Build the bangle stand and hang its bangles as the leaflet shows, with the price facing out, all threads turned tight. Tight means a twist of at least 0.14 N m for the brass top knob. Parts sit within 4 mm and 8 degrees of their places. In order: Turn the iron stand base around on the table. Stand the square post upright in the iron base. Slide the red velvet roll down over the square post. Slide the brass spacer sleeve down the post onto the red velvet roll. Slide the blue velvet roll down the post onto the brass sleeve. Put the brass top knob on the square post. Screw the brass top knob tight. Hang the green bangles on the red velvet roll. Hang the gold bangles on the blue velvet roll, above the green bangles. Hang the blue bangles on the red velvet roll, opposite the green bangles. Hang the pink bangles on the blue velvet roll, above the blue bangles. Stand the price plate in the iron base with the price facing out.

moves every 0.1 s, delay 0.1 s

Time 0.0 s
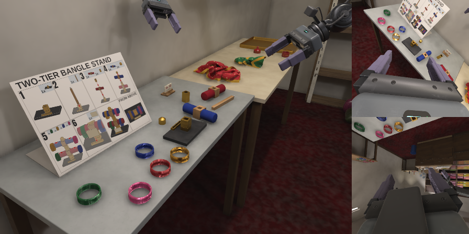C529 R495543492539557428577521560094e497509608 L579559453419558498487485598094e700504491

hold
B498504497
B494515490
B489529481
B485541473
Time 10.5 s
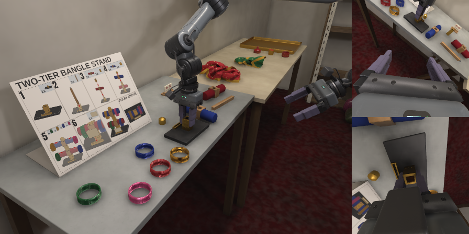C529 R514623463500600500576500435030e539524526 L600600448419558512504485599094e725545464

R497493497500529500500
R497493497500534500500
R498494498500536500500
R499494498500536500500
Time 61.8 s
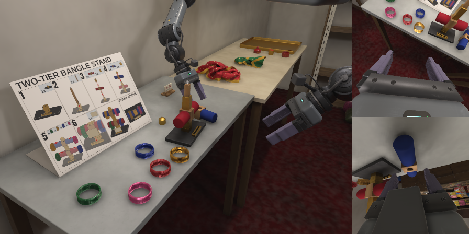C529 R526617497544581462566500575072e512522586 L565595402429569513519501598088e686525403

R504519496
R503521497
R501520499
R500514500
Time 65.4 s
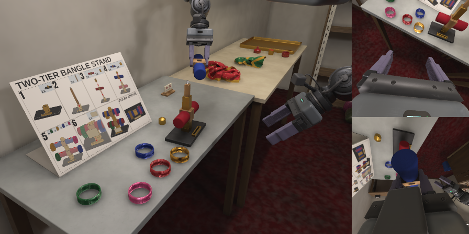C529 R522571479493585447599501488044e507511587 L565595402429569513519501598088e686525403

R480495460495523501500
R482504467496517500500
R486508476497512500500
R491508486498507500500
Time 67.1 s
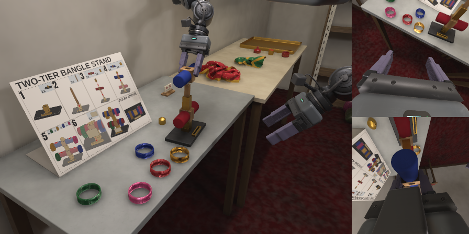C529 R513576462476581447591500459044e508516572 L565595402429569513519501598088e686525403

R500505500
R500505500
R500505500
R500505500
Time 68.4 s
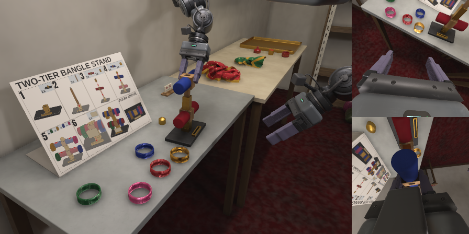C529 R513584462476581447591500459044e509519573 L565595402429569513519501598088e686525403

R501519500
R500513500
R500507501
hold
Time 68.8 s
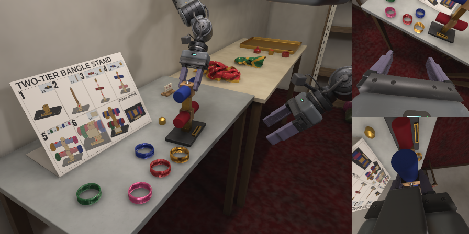C529 R513589462476581447591499459044e510522574 L565595402429569513519501598088e686525403

R500501500
R500501500500499500500
hold
R500501500500500500500
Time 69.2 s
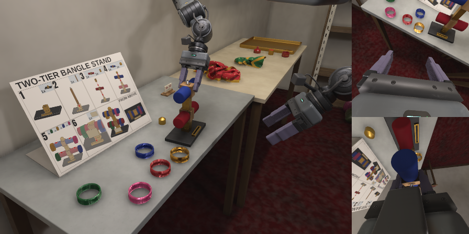C529 R513589462476581446591500459044e510522574 L565595402429569513519501598088e686525403

R500501500500500500518
hold
hold
hold
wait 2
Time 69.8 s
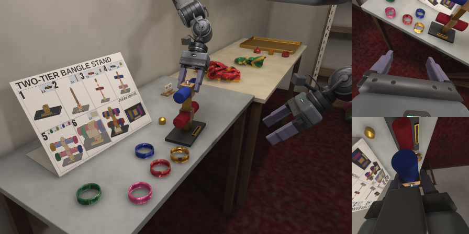C529 R513589462476581446591500459062e510522574 L565595402429569513519501598088e686525403

hold
hold
R501498501
R502495503
R503489508
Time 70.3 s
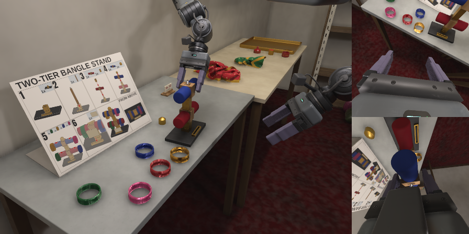C529 R513588463476581446591500459062e510522574 L565595402429569513519501598088e686525403

R503482513
R500476518501501499500
R494474521502502498500
R483482522504503496500
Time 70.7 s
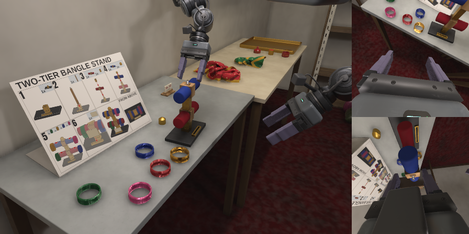C529 R513578471477582448591499458062e508517580 L565595402429569513519501598088e686525403

R473494520507505494500
R468510515510506492500
R468524510512508491500
R472534507513509490500
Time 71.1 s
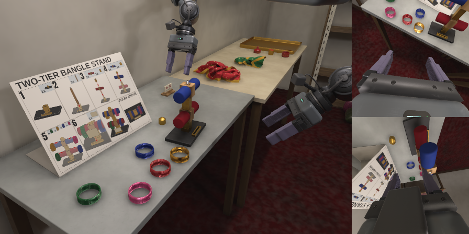C529 R500582478482591462586495449062e506513578 L565595402429569513519501598088e686525403

R478540504513509490500
R482543503513509491500
R486545503513509492497
R490546504513510493500
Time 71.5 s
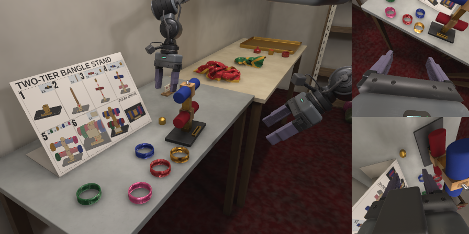C529 R492601479493598482577494437062e508517562 L565595402429569513519501598088e686525403

R493544504513509494496
R495538504510507496500
R496529504507505498500
R497518504504503499500
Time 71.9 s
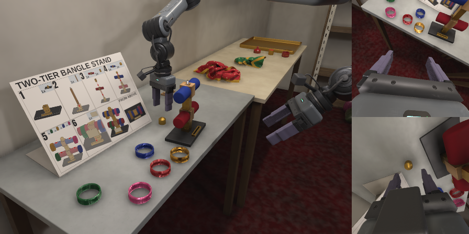C529 R490618481499600498569499428058e515521545 L565595402429569513519501598088e686525403

R499509501
hold
hold
hold
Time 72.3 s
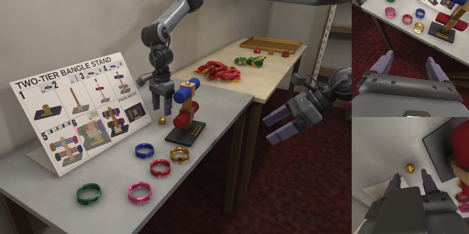C529 R489620481500600499569500427058e516521543 L565595402429569513519501598088e686525403

R499502500
R499506500501500500500
R500513501
R500519500
R500522500
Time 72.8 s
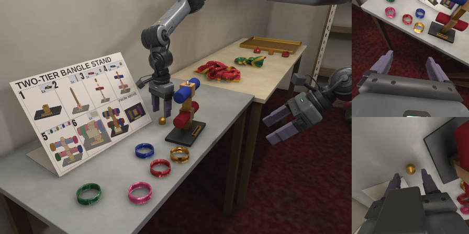C529 R489625481500600500569501427058e519523539 L565595402429569513519501598088e686525403

R500520500
R500513500
R500507500
hold
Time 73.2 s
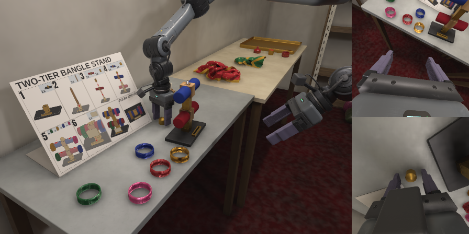C529 R489632481500600500569500427058e522526535 L565595402429569513519501598088e686525403

hold
R500500499500500500460
R500500499500500500460
R500500500500500500460
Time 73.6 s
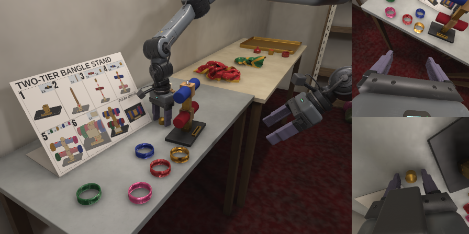C529 R489632481500600500569500427058e523526535 L565595402429569513519501598088e686525403

hold
hold
R500500500500500500460
R500500500500500500469
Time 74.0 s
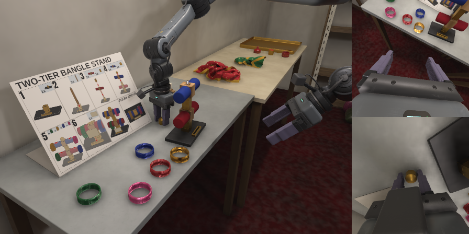C529 R489632481500600500569500427030e523526535 L565595402429569513519501598088e686525403

hold
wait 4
R500497500
R500494500
R500484499
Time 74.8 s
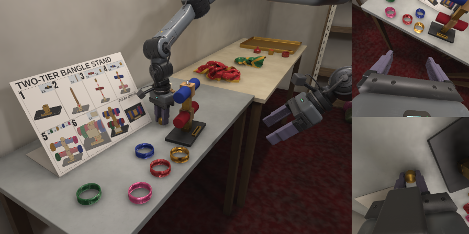C529 R489632481500600500569501427029e522525536 L565595402429569513519501598088e686525403

R500474499500499499500
R500462499500497499500
R502454498500496500500
R504450497500496500500
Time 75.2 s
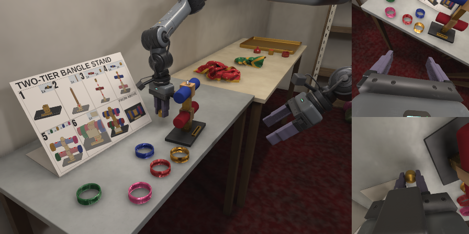C529 R489618481500600500571500429029e514519544 L565595402429569513519501598088e686525403

R505449496500495500500e483469507
R507449494501495499500e485460500
R508450493501495499500e488458498
R511452491500495499500e491457497
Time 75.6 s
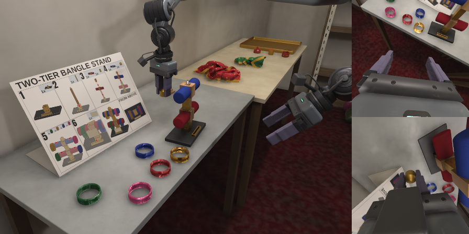C529 R492595479500600500576500435029e508503546 L565595402429569513519501598088e686525403

R515453489500494500500e494454493
R519455485500494500500e498453487
R522460482501495499500e504455482
R526469478501495499500e509461478
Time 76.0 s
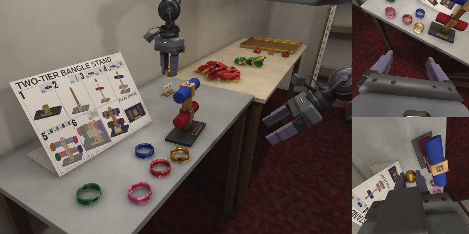C529 R499575473500600500581500442029e507483541 L565595402429569513519501598088e686525403

R528480477500496500500e513467476
R525491480500497500500e512477480
R519499484500497500500e511488482
R511503490e506496490
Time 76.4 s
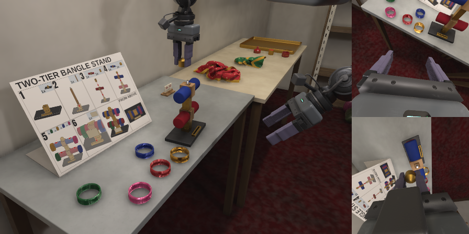C529 R510567464500600501584501446029e513472532 L565595402429569513519501598088e686525403

R505503496e502499497
hold
hold
hold
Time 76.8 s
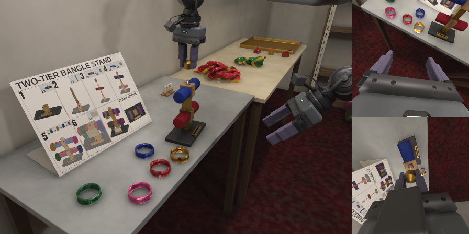C529 R513568462500600500585500447029e513472530 L565595402429569513519501598088e686525403

hold
hold
R500504499
R500509499
R500516499
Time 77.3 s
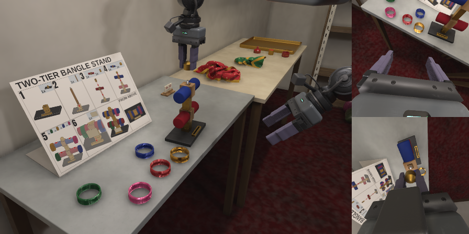C529 R513570462500600501585500447029e513474530 L565595402429569513519501598088e686525403

R500520499499500500500
R500517499
R500511500
R499505500
